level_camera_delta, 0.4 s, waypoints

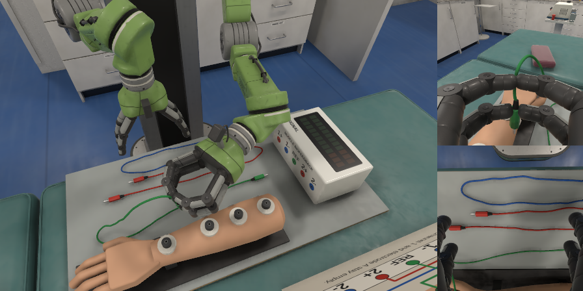R -150 471 433, 0 100 0, 93 0 37, 126, tips 18 -74 147, 18 74 147, -18 74 147, -18 -74 147. L -73 426 230, -67 24 -70, -72 0 69, 0, tips 18 11 132, 18 0 130, -18 -4 131, -18 17 131. Base. Camera 612, 0 76 65, 100 0 0

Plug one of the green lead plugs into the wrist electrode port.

R500500500500500500500 L478495463480490518500t500479483i500527474m500530473r500468477 B500500500
